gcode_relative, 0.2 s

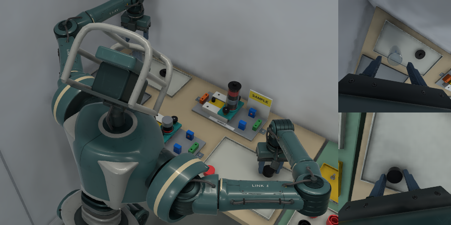R 456 -253 25, -1 -1 -100, -71 70 0, 48. L 504 482 153, 0 2 -100, 43 -90 -2, 70. Base. Camera -390 -606 1192, 49 49 -72, 71 -70 1

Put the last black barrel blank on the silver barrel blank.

T1 G91 G1 X0.0 Y0.0 Z0.0 A0.0 B0.0 C0.0 S30.6
